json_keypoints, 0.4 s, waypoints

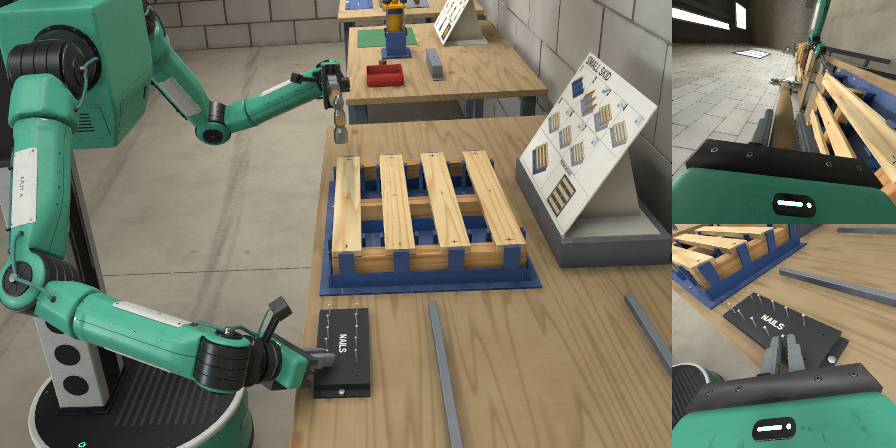R 560 -579 31, 63 62 -46, 71 -71 0, 11. L 574 159 258, 9 -99 6, 0 -6 -100, 32. Base. Camera 647 -1528 749, -5 89 -45, 100 2 -6
{"right": {"points": [484.8, -653.5, 87.0, 549.3, -567.6, 31.2, 571.0, -589.4, 31.3]}, "left": {"points": [563.3, 278.6, 250.2, 574.2, 157.7, 231.7, 574.1, 161.0, 283.7]}, "base": [0.0, 0.0, 0.000]}

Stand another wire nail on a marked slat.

{"right": {"points": [484.9, -653.4, 86.9, 550.7, -569.0, 31.2, 569.4, -587.7, 31.2]}, "left": {"points": [563.1, 278.2, 248.5, 573.9, 158.2, 249.3, 573.9, 160.0, 269.2]}, "base": [-0.1, 0.0, 0.000]}
